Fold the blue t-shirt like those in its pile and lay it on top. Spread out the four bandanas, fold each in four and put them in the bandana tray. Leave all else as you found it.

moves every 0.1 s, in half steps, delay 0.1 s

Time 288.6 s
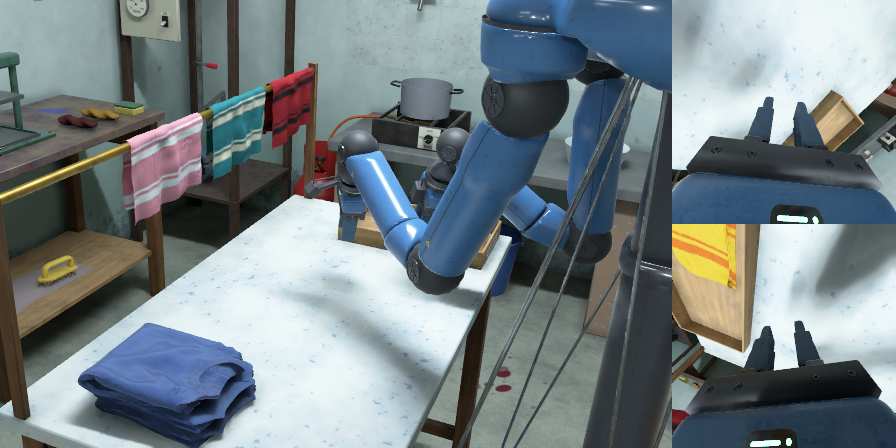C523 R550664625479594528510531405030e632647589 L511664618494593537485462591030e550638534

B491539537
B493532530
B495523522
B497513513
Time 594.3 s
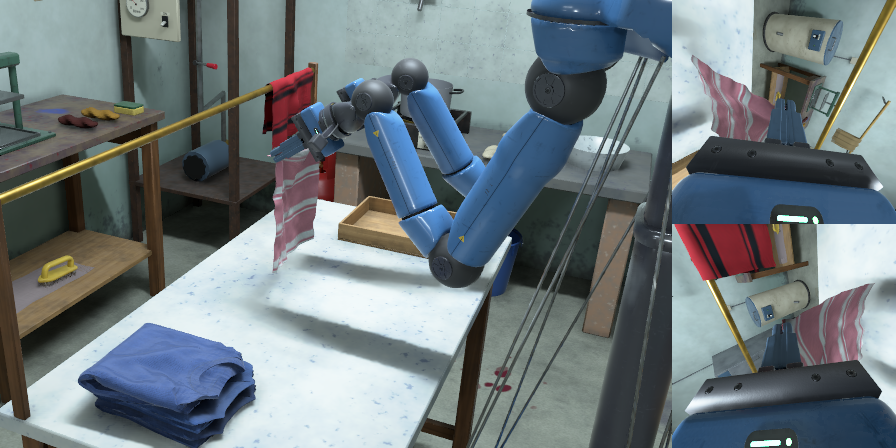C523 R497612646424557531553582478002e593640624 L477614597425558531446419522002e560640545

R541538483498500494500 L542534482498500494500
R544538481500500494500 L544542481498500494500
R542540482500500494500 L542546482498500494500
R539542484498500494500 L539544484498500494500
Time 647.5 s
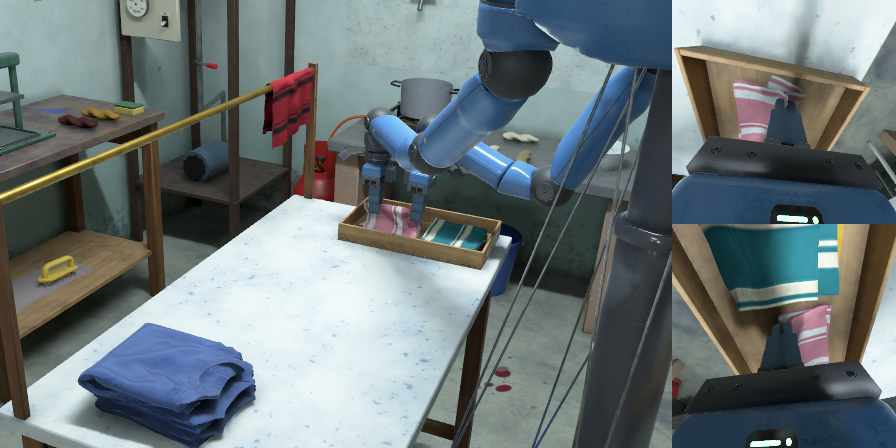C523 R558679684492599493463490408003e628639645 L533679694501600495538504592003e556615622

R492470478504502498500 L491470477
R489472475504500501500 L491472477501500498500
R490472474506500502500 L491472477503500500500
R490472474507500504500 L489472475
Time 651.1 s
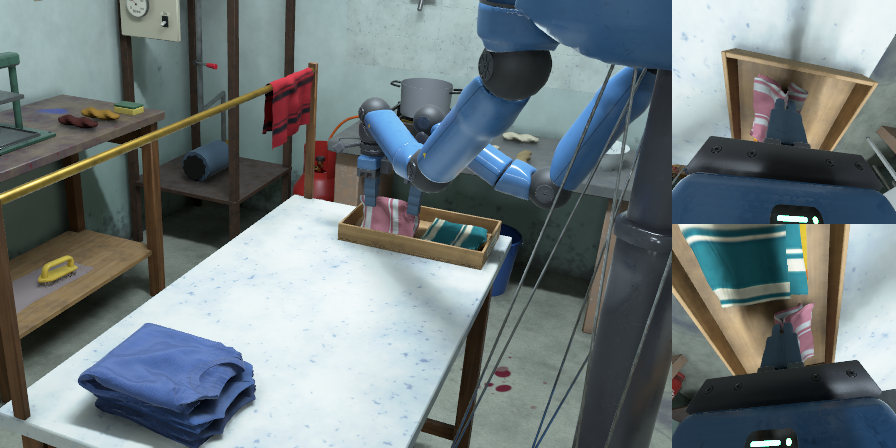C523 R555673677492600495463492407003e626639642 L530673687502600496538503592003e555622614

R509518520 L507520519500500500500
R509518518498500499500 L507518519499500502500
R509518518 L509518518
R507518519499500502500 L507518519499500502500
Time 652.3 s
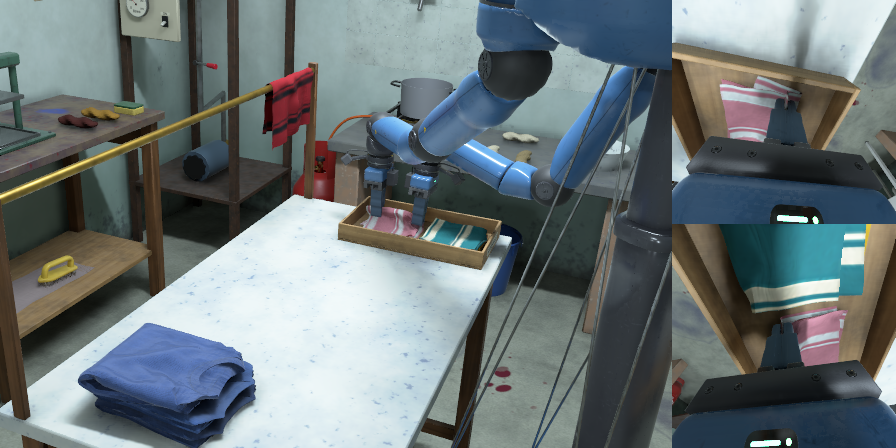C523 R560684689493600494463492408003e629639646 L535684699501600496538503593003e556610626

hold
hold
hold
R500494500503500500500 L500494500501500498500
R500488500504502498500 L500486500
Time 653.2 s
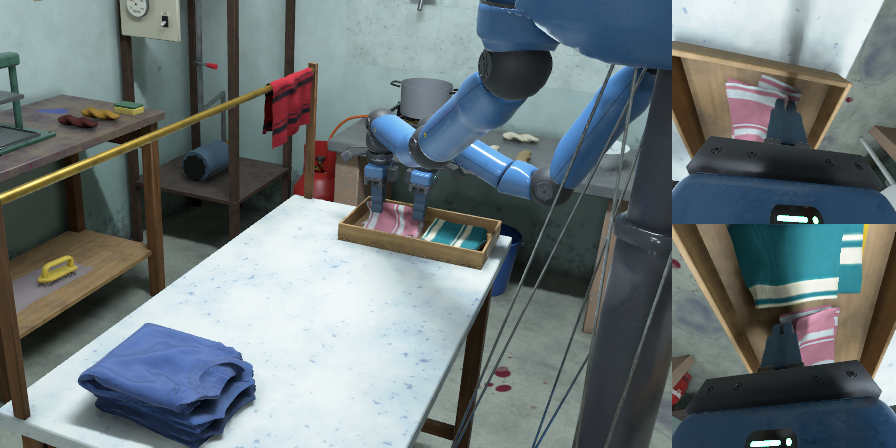C523 R560680689494600499462497407003e628639646 L535681700503600500538499593003e556613623

R503464505508500496500 L504464508508500496500
R505462509510502498500 L502464510507500498500
R505464512511502499500 L504464511507500498500
R507468514510500500500 L507466514508500499500
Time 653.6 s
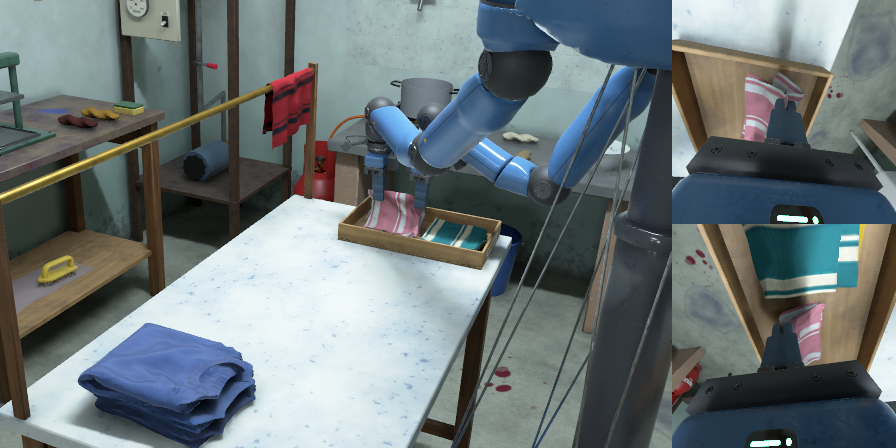C523 R561672691497600506462504408003e627639646 L536673701506600506538492592003e556616621

R508470515511500499500 L507470514508500499500
R508474515513502497500 L507474516510500498500
R506478515513502497500 L507478516508500496500
R504482514511500499500 L504482514507500498500
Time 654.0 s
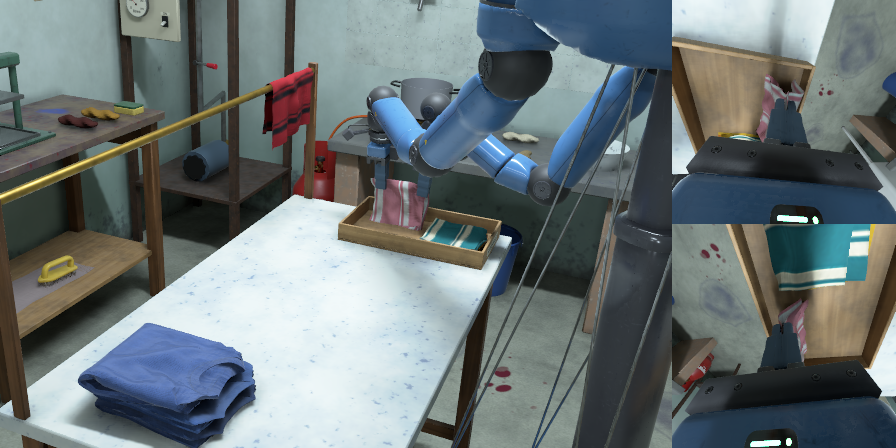C523 R563666694497599515461512409003e626639646 L537666705507599513537485592003e556616621

R505488509508500499500 L504488511506500499500
R505494507507500498500 L504494508504500498500
R502496504 L502496504
hold
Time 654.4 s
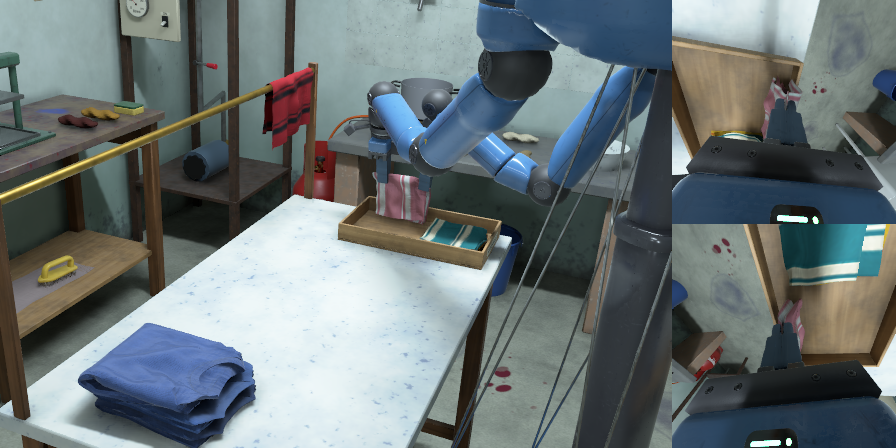C523 R564663697498598521461519410003e626639645 L538663707509598517537481591003e556616621

hold
hold
hold
hold
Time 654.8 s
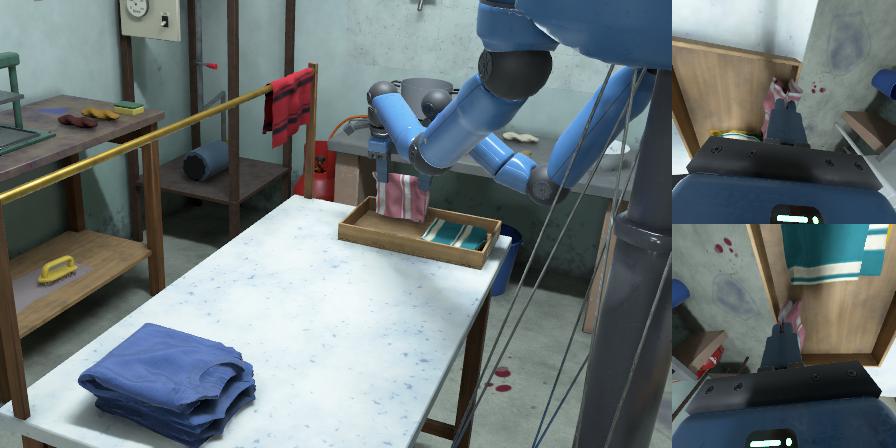C523 R563663697498598522461520410003e626639645 L538663707509598517537481591003e556616621

hold
hold
hold
hold
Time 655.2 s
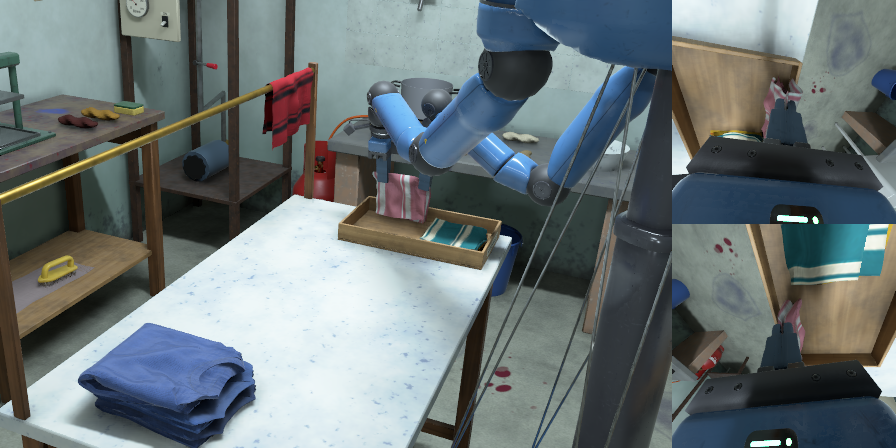C523 R564663697498598522461519410003e626639645 L538663707509598517537481591003e556616621

hold
hold
hold
hold
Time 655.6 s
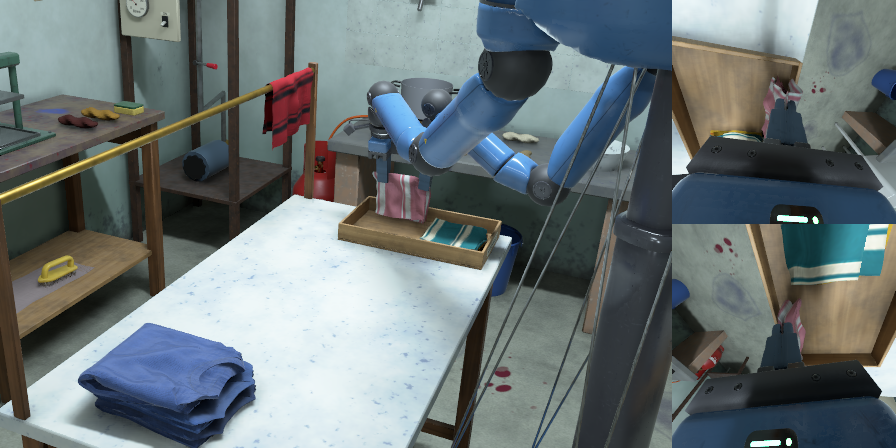C523 R564663697498598522461519410003e626639645 L538663707509598517537481591003e556616621

hold
hold
R501502496 L498502496501500498500
R499506492500502497500 L498506493503500497500
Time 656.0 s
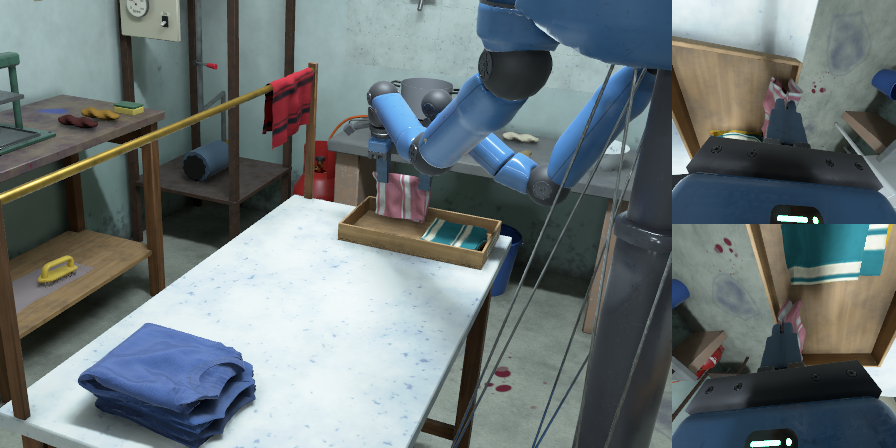C523 R564663697498598522461519410003e626639645 L538663707509598517537481591003e556616621

R496508489499502494500 L496508489504500495500
R494510485499500494500 L492510485507500495500
R493514481499500494500 L491514482507500495500
R492518478502500494500 L491518480507498495500
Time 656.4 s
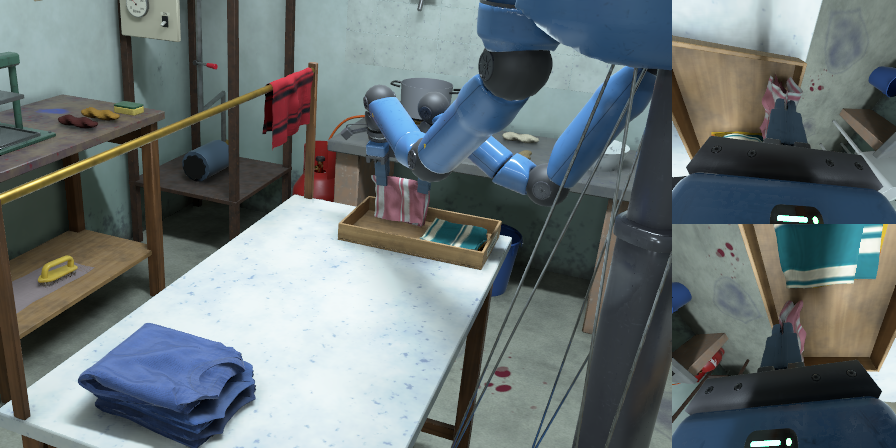C523 R563665695501598521462520410003e625638644 L537665705512597520536477590003e555619618

R493518481505500497500 L491518480509498495500
R494518479504500498500 L491518480509500495500
R492518478507500498500 L494518479508500496500
R491518480508500499500 L491518480508500496500
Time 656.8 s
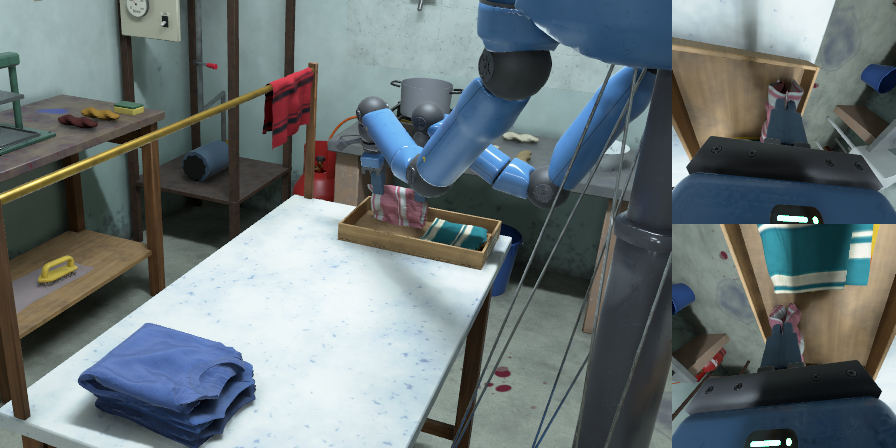C523 R561669690504597524462524411003e625639642 L535669700516595526535470589003e555625611

R493518481508502499500 L491518480509500495500
R494518479507502498500 L493518481509500495500
R494518479507500498500 L493520481508500496500
R491518480507500498500 L491518480507498498500
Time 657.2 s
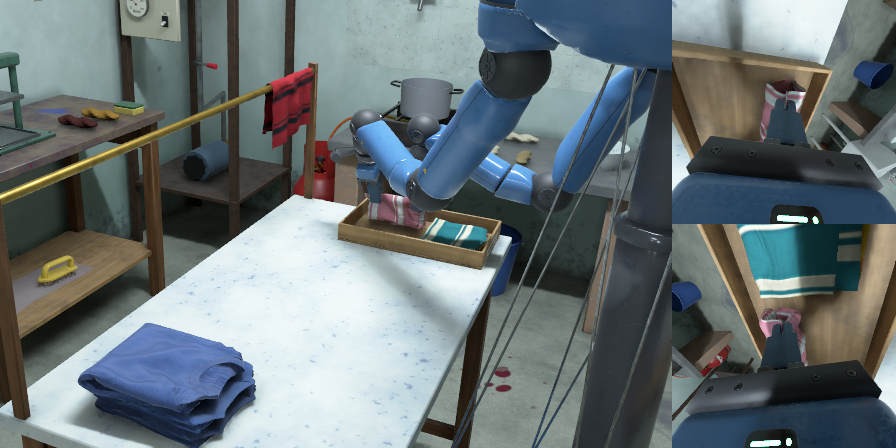C523 R559673686506595530462530413003e626640638 L534673696519593532534463587003e555630605

R493518481508500499500 L493518481505498497500
R494520479508500499500 L493520481507500495500
R493520481507500498500 L493520481507500495500
R493520481506502499500 L493520481508500496500
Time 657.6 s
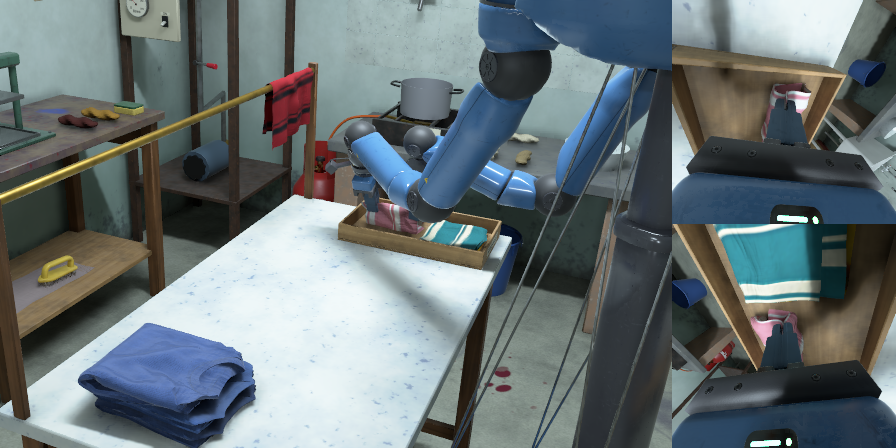C523 R557678681507593536462536414003e627641635 L532678692521591537532458585003e555633599

R493518481506502499500 L491520482508500496500
R494518482507500498500 L493518481509498495500
R494518482505500497500 L491516482509498495500
R496514483504500498500 L494514485508500496500
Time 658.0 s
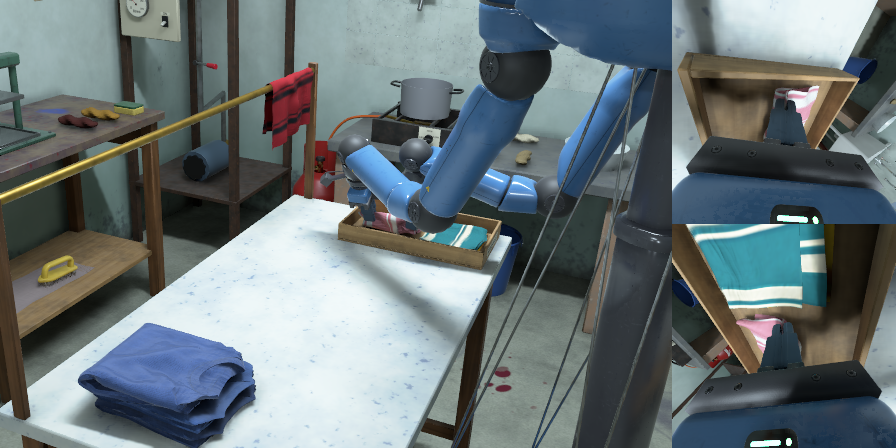C523 R555683677509591541462541417003e627641633 L530683687524587543529451582003e555637592

R496510489504500498500 L496512489505500497500
R498508493 L496508492504498498500
hold
hold
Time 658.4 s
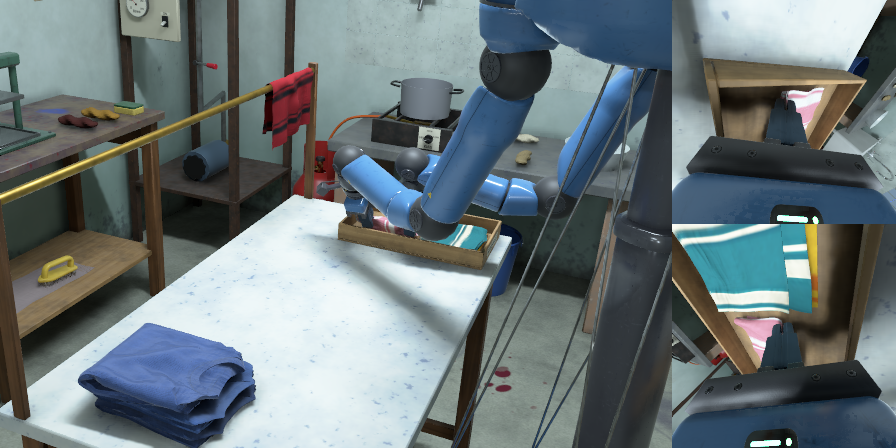C523 R554685675510590543463543418003e626641632 L529684685526585547528447580003e555638589

R501500498
hold
hold
R500500497502500501500 L498502496499500502500
R498500493502500501513 L497504495496502502513
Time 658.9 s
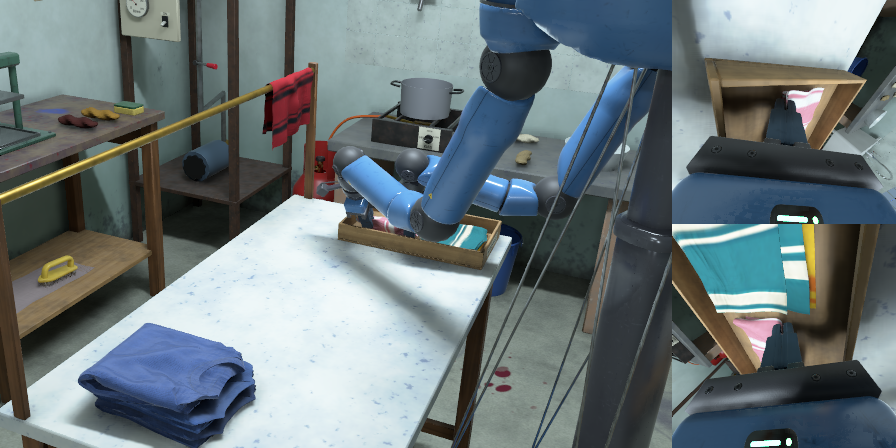C523 R554685674509590543463543418003e626641632 L529685684526584547528447580003e556638589

R498500493 L497502495496502502500
R498498496497500500519 L498500496495500503519
R498498496493500502500 L498500496491500505500
R498498493487500503500 L497498495485500508500
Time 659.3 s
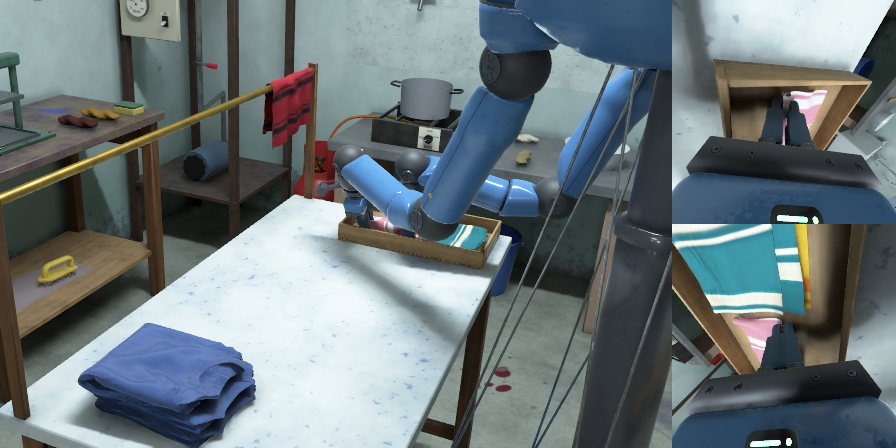C523 R554685673508590542463542417008e627641631 L528685683524587543530451582018e556638589

R497500487481498505500 L496498489480500512500
R494500485475498508500 L493500486476502514500
R494502482473498511500 L491502482470502514500
R493502481471498510500 L493502481468502517500
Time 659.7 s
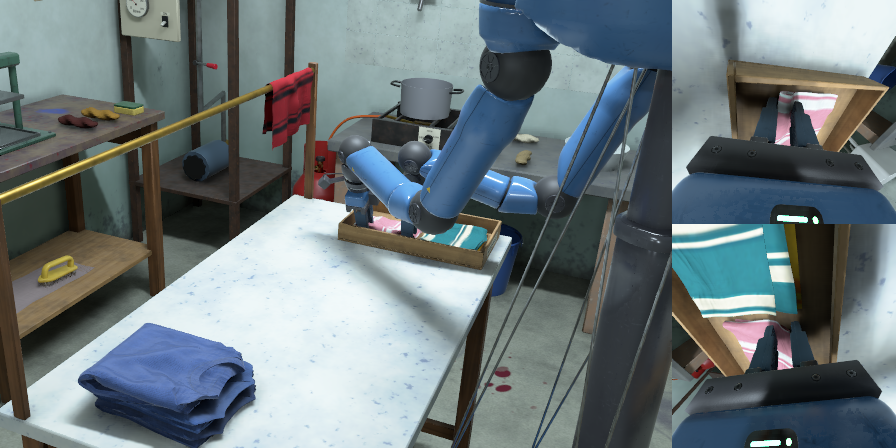C523 R553685670504596527462526411022e627641633 L527685681516595528534468588022e555636593

R494502482472498508500 L493500484470502517500
R494498485475498508500 L493498486476500514500
R499488489485500506500 L495488491485500508500
R503478497 L497476497493500505500
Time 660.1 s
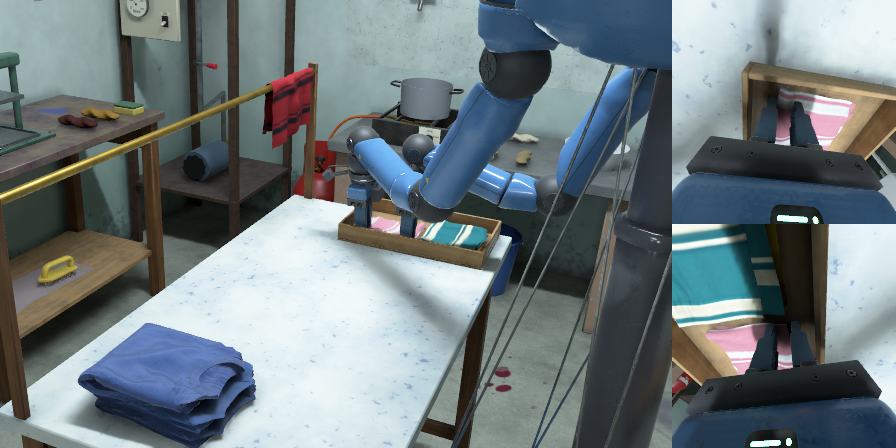C523 R552685666497600508462506408022e627641635 L525685677506600508537491592022e555633600

R504476498498500499500 L497476500499500502500
R504476501500498497500 L497478503501500498500
R506472505503496497500 L496472505503498497500
R509466508503496497500 L495464506503494497500
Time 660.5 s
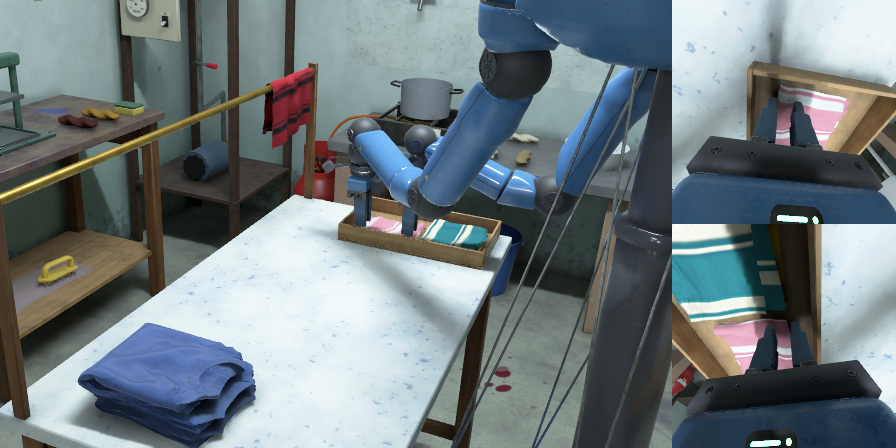C523 R553679666498600507463506407022e627641636 L525680678505600507537492592022e555632601

R509466510503492497500 L498464506501490498500
R509468518504488498500 L502468504503488500500
R507474519504486501500 L503474505503486503500
R507480519506486502500 L503482503502486504500
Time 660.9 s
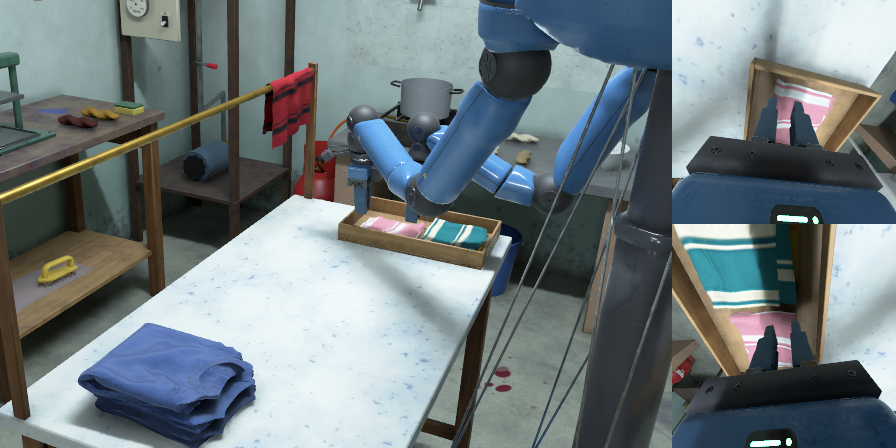C523 R554672670498600510470509405022e626640637 L524672679505599510529489595022e554631602

R506488515506488502500 L503488503502488504500
R504494511504490501500 L502494501500490503500
hold
R502498501 L500498500500498500500
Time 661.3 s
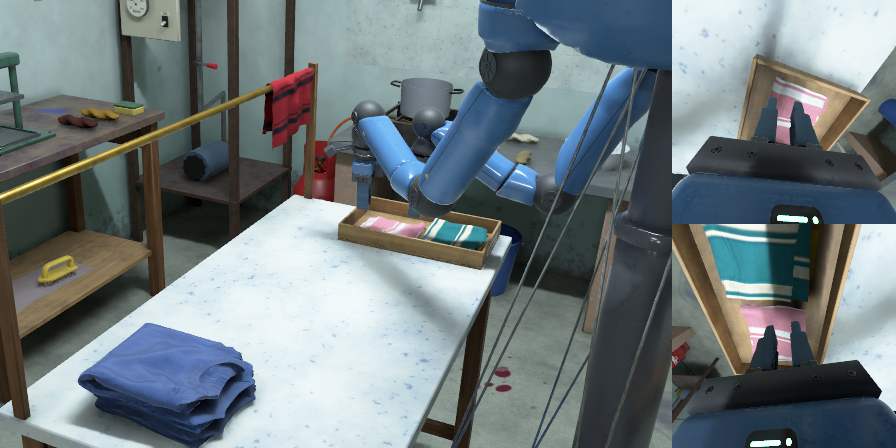C523 R556670673496599513478512403022e627641637 L525670679502599511521489597022e555631602

hold
R500500500
B500500501
B500500511
B500499528
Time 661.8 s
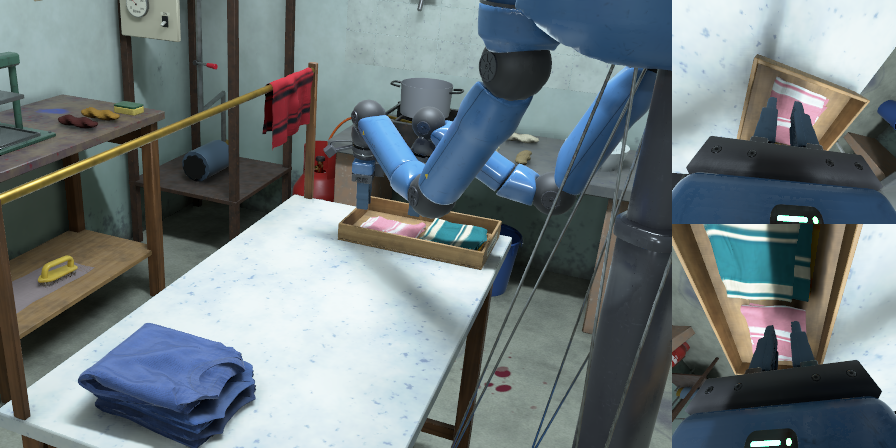C523 R555670672496599513478512403022e627641637 L524670679501599511521489597022e555631602

B501498543
L499500499 B501498550
B500499548
B500499537
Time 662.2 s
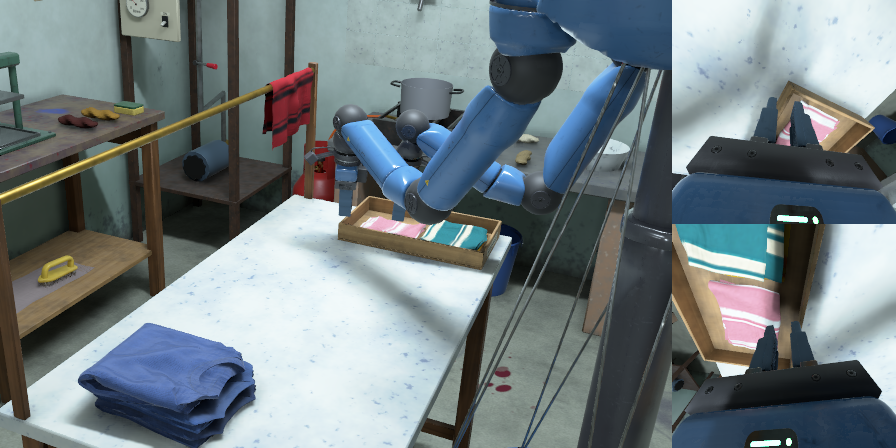C523 R543670662494599512491512401022e620641637 L511670664500599511507489599022e553631594

B500499519
hold
hold
hold
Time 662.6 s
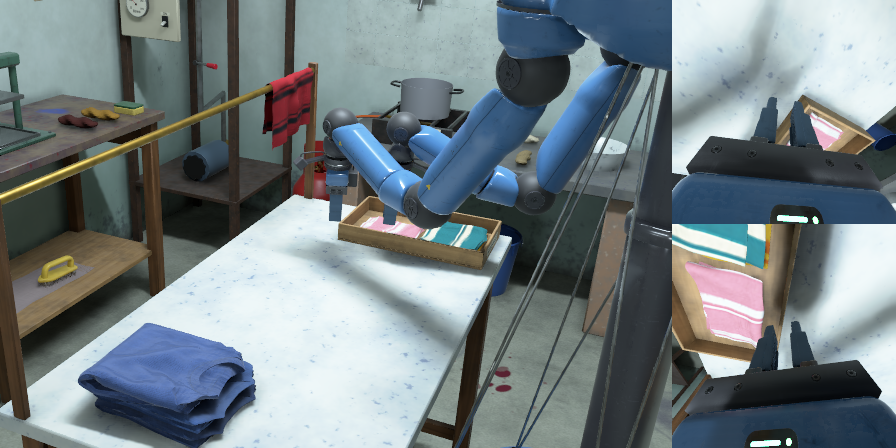C523 R539670658494599512496512401022e616641636 L508670658500599511502489599022e552631589

hold
hold
R498496504502498506500 L499498498505500503500
R498492510505496512500 L498494501514498507503
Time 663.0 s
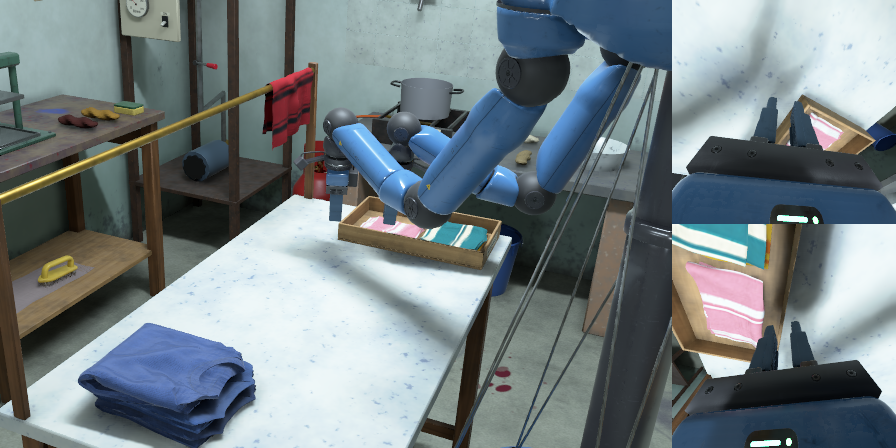C523 R539670658493599512497512401022e616641636 L507670658499599511502489599022e552631589

R497490515505496519500 L497492503522498511500
R494488521506494523503 L497490503527498514500
R492486525510492525500 L494488502528498516500
R492482528513490528505 L491486502530496514505
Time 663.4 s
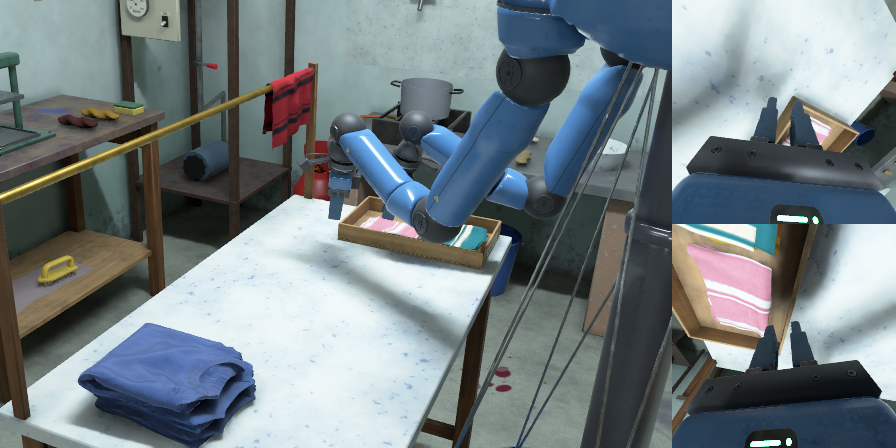C523 R538667662478596516499516401022e621643636 L507668659490595528503472596022e556636582

R490482529514490527500 L491486502530496514500
R490482529515492524500 L493486504529496513507
R492482528515492524500 L493486504527496511500
R490484529515492521503 L493486504526496512500
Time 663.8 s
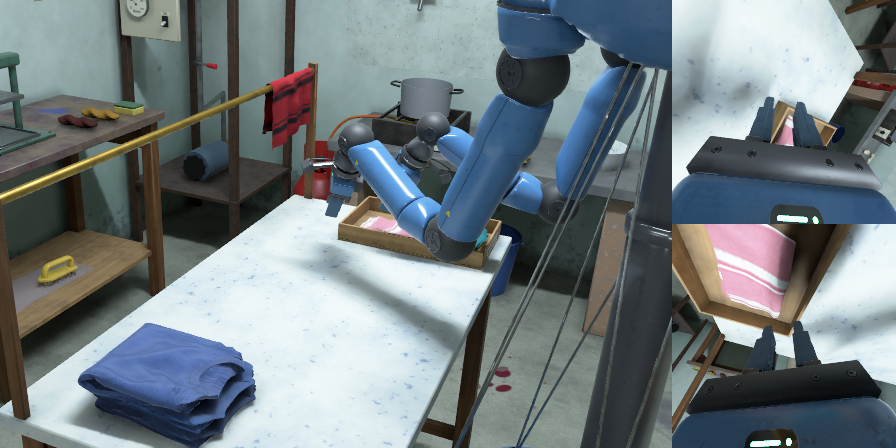C523 R535663669456586525502528404027e632645635 L504664660479584550504449586029e563642571

R489484527517492520500 L491486505525496511500
R489482527517492520500 L491486505525496511503
R489484527517492520500 L491486505523496509500
R490484526517492517503 L493486504522496508500
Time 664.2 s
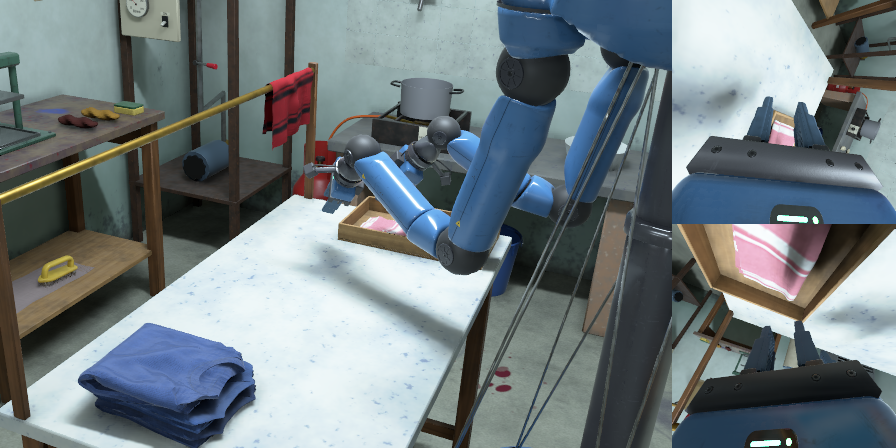C523 R533659675442575531502540408030e637646634 L502661661470571564506435576032e567645564

R489482525517492517500 L493486504523496509500
R488484526518492516500 L491486505523496509503
R488484526518494516500 L491488505520494509500
R488484526518494516503 L491488505519494508500
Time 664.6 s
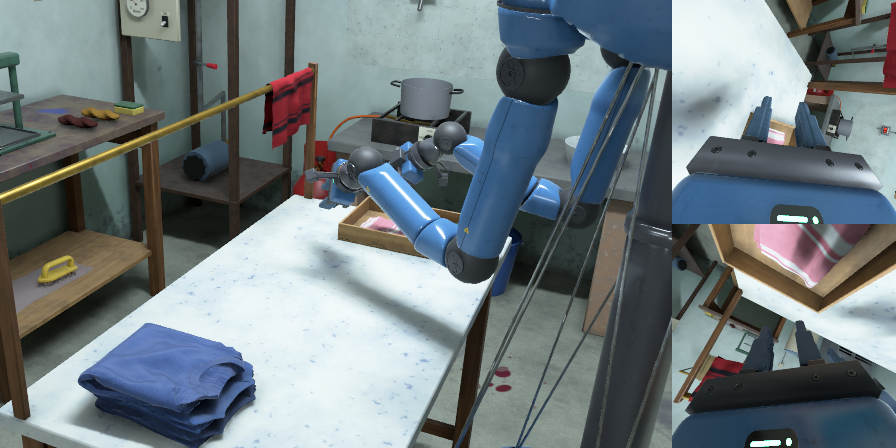C523 R530656680432564536502551414033e640647633 L501659662465559573508425565035e570646560

R489484525519494513500 L491486505521496506500
R488484523519494513500 L491486505521494506503
R486484524520496515500 L491488505519494508500
R486484524521496513503 L491486505519494508500
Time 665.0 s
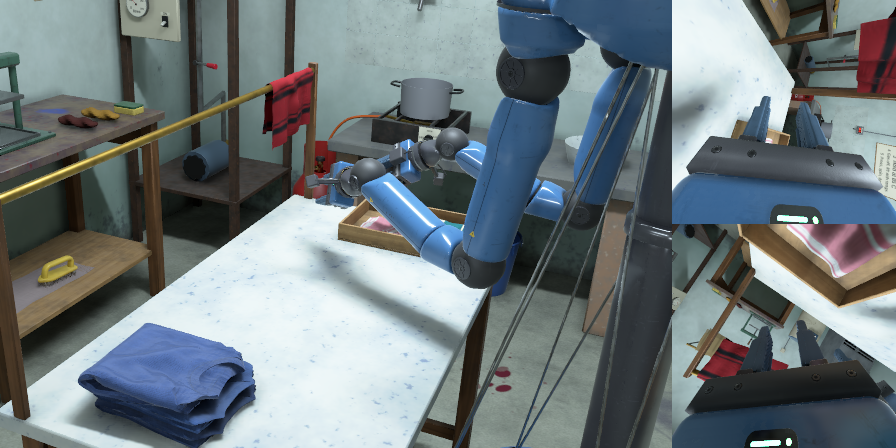C523 R528653686424551541500563422036e642647633 L499656663458545579510416553038e573646557

R488484523520496512500 L491486505521494506500
R487484521520496512500 L491488505521494506500
R487486521520496512500 L491488505519494508500
R487486521520496512500 L491486505518494506503
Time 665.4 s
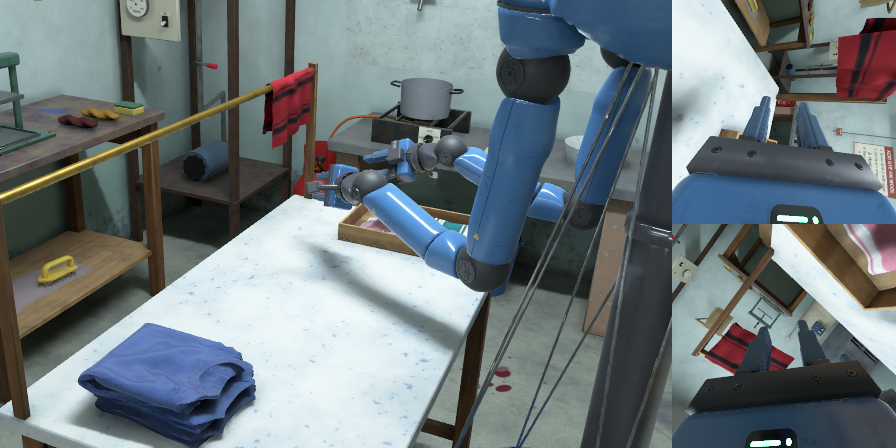C523 R524649691419536546496575433039e643647632 L496653664453530583512409540038e574647555

R487484521520496512500 L491488505518494506500
R484484521519496510500 L489486506521494506500
R484486521520498509500 L489486506519494505500
R485486520522498511500 L489486506518494506500
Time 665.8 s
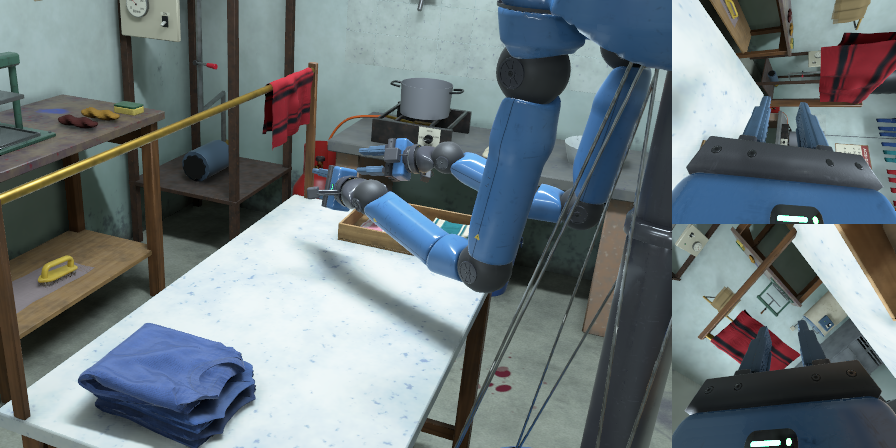C523 R521646696415522548491583445039e642647633 L494650665448516584515405527038e575647554

R485486520522498511500 L491488508518494506500
R485484520520498509500 L491488508518494506500
R485484520520498509500 L491488508518494506500
R485486520522500511500 L491486508518492506500
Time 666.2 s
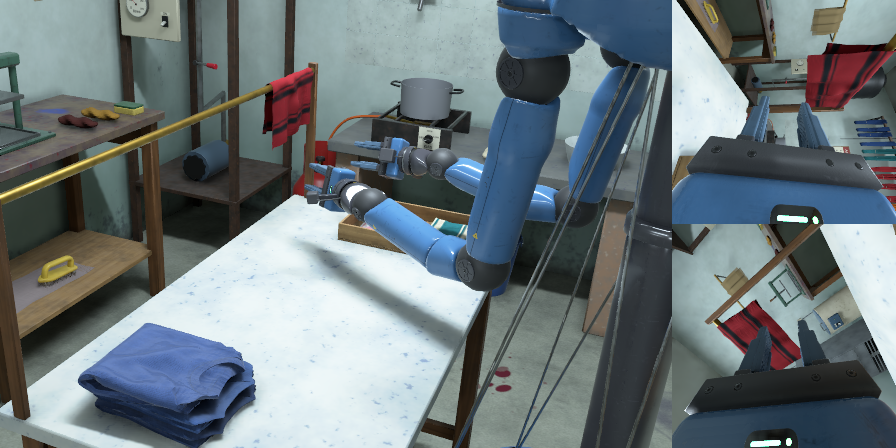C523 R517642701413506549484591462039e639647635 L492647667443500582519403513041e574647556

R485486520520500509500 L491486508518492506500
R484486521520500509500 L491488508517492504500
R484486521520500509500 L488488507517492504500
R484486518520500509500 L489486509517492504500
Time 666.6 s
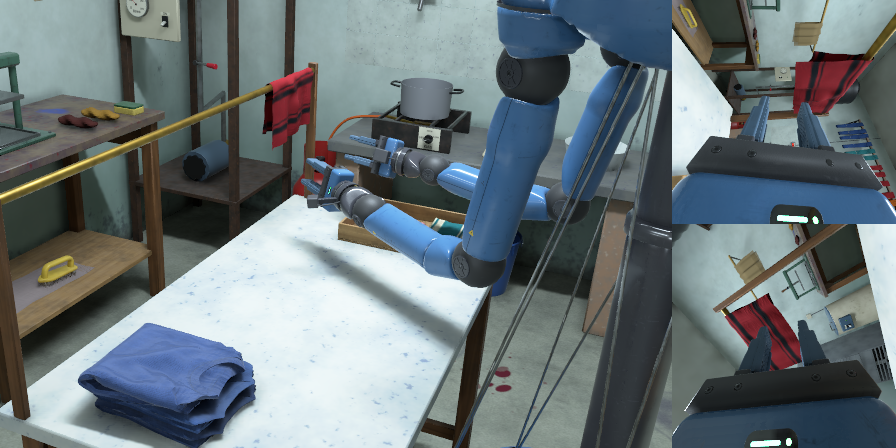C523 R514640705413493549478594475039e636646637 L490645669439489578522402503041e573646558

R484486518520500509500 L491488508517492504500
R484486518520502509500 L489488509518492506500
R484486518520502509500 L489488509517492504500
R482486520521502506500 L489488509517490504500
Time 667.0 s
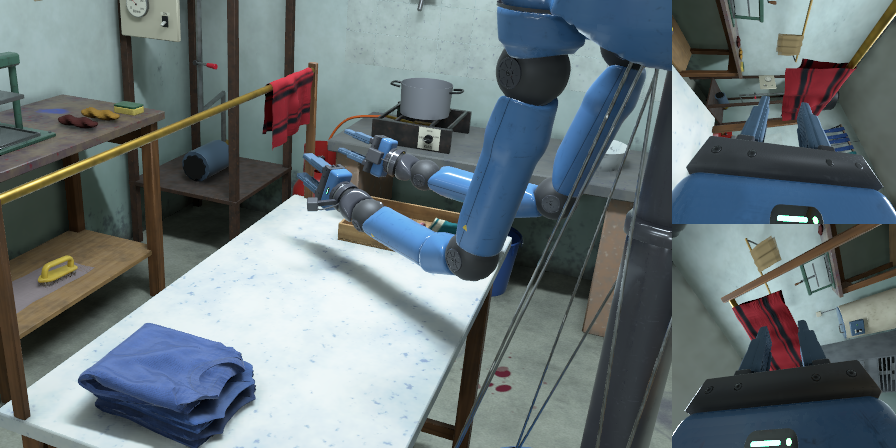C523 R510636710415477547470595492039e629644642 L487641671435475571526404490041e570645564

R481488518521502506500 L489488509515490506500
R481488515519502508500 L489488509515490506500
R481486515519502508500 L489488509517490504500
R483486517519504508500 L489488509514490504500
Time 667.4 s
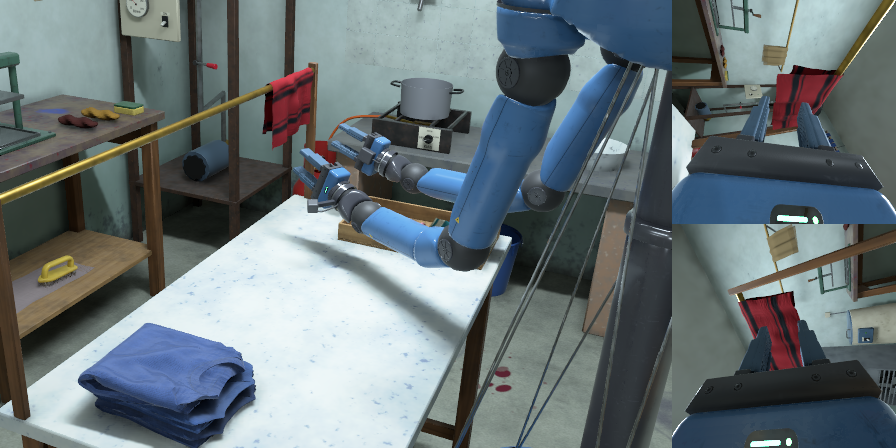C523 R506634713417467545466594506039e624642645 L485639673431465563530407481041e567644568

R484490516516504507500 L489488509511492504500
R485490513512502505500 L491490508511492504500
R489492509511502504500 L494492505510494502500
R494494505508502504500 L497494505506496501500
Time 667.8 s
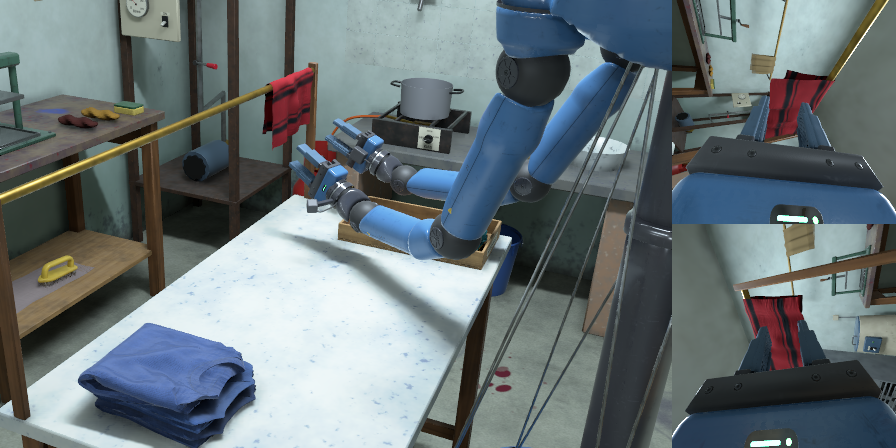C523 R502631716420458542462591518039e616639650 L482637675428457555535410475041e564641575

R497496503 L498498501
hold
hold
hold
R497500503 L497498503501498502500
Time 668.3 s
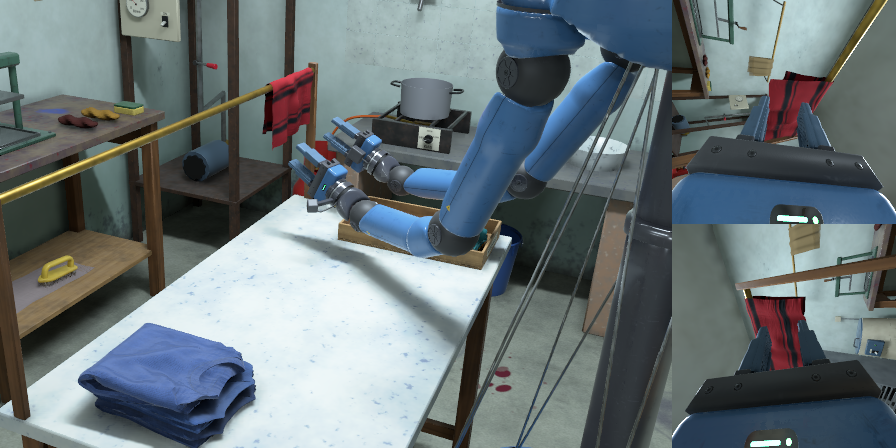C523 R502631717420456541461590520039e614637652 L482637675428456554535410474041e563640577

R491498508499498498500 L493498504
R486496511500496497500 L488498505500498500500
R483496514500496497500 L484496506500498500500
R478496518497496497500 L482494510501498502500
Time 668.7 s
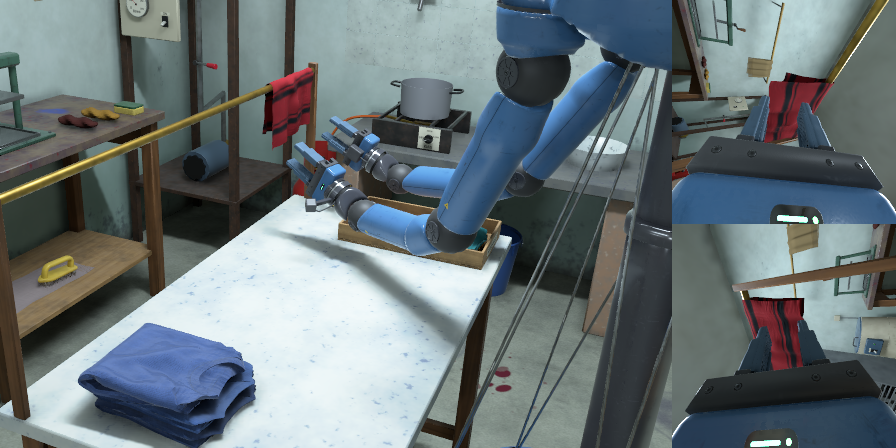C523 R499631719419457540462590519039e612635654 L480636676427456552536410474041e561639580

R477494519497496497500 L479494512501496502500
R477494516499496498500 L476496512
R477494516499496498500 L476494512
R477496513 L477494513
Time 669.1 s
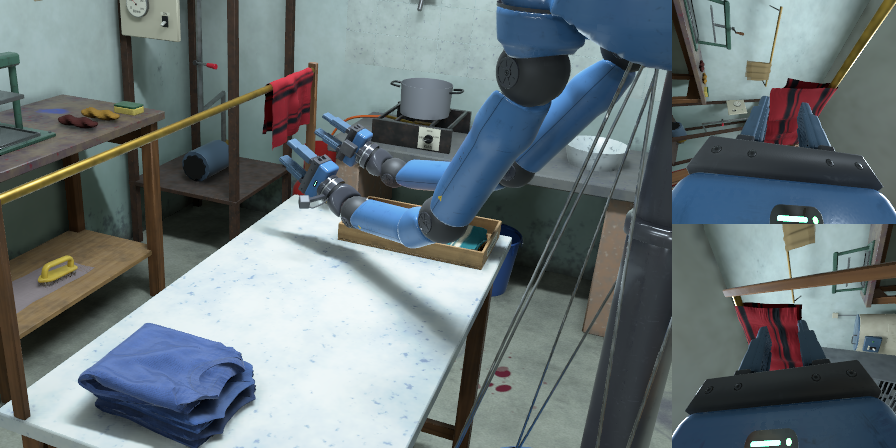C523 R495630722417459538462591517039e608632657 L476635678427455551537411474041e558636584

R478496511 L476494515
R476494509 L473492517
R479494509 L474492516
R487492506 L483490511
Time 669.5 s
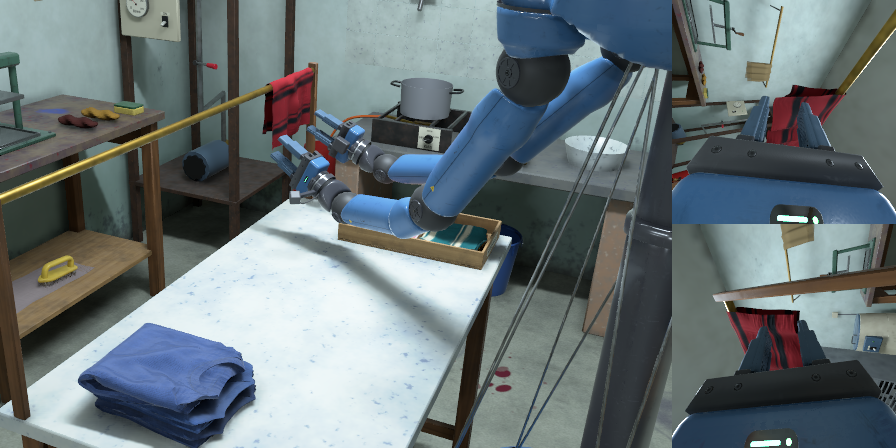C523 R490629725417459538463591517039e602627661 L470634681427455551537411474041e554632589

R494490502 L492488506
R498486501 L498484501
R502486499 L502484499
R502492499
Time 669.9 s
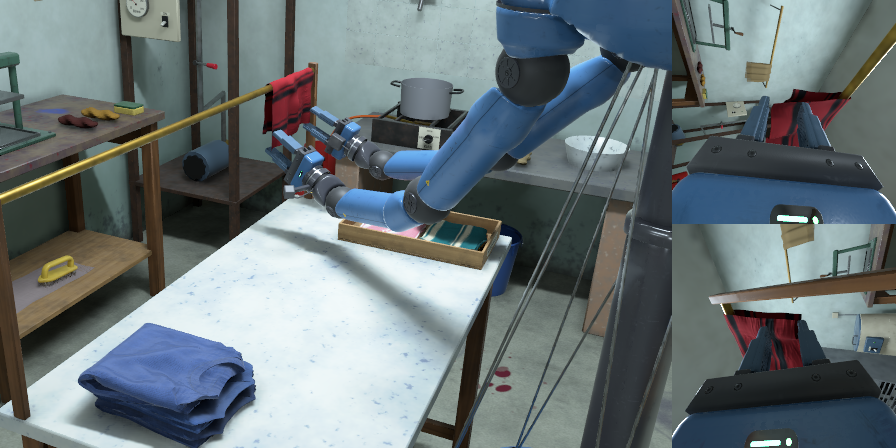C523 R487627726417459538463591517039e600625662 L468631683427455551537411474041e552630591

L500496500501500502497
L500500500500500500509
hold
hold
